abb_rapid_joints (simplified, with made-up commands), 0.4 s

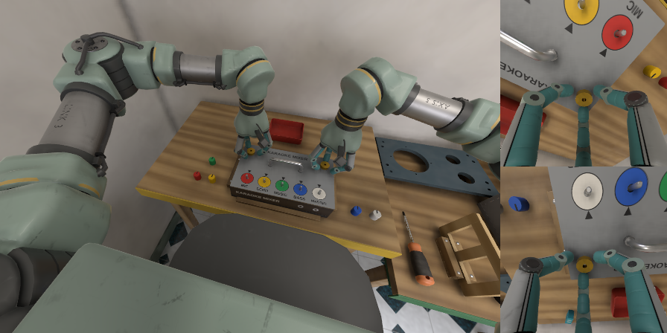R joints 89 30 -83 106 -130 119 160, 473 -110 74, 0 0 -100, 57 82 0, 35, tips 0 -25 146, 22 13 146, -22 12 146. L joints 99 30 -97 106 -116 103 -164, 473 115 73, 0 0 -100, -89 46 0, 35, tips 0 25 146, 22 -13 146, -22 -13 146. Torso joints 259. Base. Camera 99 19 487, 59 16 -79, 25 -97 0
T_ROB_R: MoveAbsJ [88.6,29.6,-82.6,105.6,-130.0,119.4,160.3], v10, fine, tool0;
T_ROB_R: g_MoveTo 34.8;
T_ROB_R: Set_thumb [0.0,-25.5,146.3];
T_ROB_R: Set_index [22.0,12.7,146.4];
T_ROB_R: Set_middle [-22.1,12.5,146.4];
T_ROB_L: MoveAbsJ [99.0,30.0,-97.4,105.8,-115.7,103.0,-164.4], v10, fine, tool0;
T_ROB_L: g_MoveTo 35.2;
T_ROB_L: Set_thumb [0.0,25.2,146.3];
T_ROB_L: Set_index [22.4,-12.9,146.4];
T_ROB_L: Set_middle [-22.2,-13.2,146.4];
Set_torso [258.8];
Set_base [0.0,0.0,0.0];

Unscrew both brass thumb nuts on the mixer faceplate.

T_ROB_R: MoveAbsJ [89.8,29.3,-84.1,105.1,-128.3,117.6,150.8], v20, fine, tool0;
T_ROB_R: g_MoveTo 21.6;
T_ROB_R: Set_thumb [0.0,-18.8,146.3];
T_ROB_R: Set_index [15.6,9.4,146.4];
T_ROB_R: Set_middle [-15.7,9.2,146.4];
T_ROB_L: MoveAbsJ [98.2,30.2,-96.3,105.7,-116.6,104.3,-154.2], v20, fine, tool0;
T_ROB_L: g_MoveTo 21.8;
T_ROB_L: Set_thumb [0.0,18.5,146.3];
T_ROB_L: Set_index [15.9,-9.7,146.3];
T_ROB_L: Set_middle [-15.8,-9.4,146.4];
